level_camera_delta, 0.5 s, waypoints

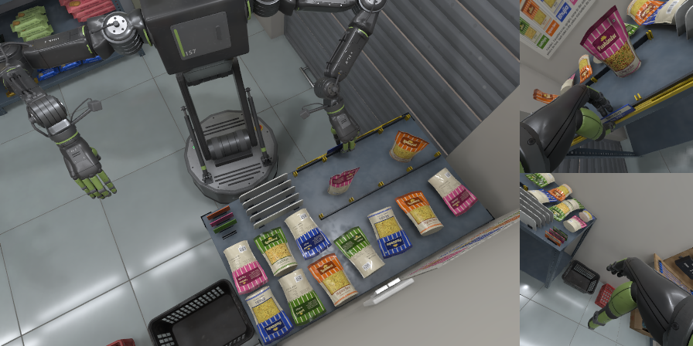R -478 925 392, 0 100 1, 48 1 -88, 96, tips 15 -12 123, 21 106 124, 4 106 125, -13 107 122, -28 104 102. L 233 1139 575, 11 99 -7, -53 12 84, 16, tips 15 -31 124, 24 -64 125, 6 -61 125, -10 -41 64, -21 -40 57. Base. Camera 1170, -4 92 39, 100 4 0

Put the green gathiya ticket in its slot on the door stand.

R500500500t500500500i500500500m500500500r500500500l500500500 L487465491500500500498t500499500i500503500m500500500r500500502l500501502 B500500500
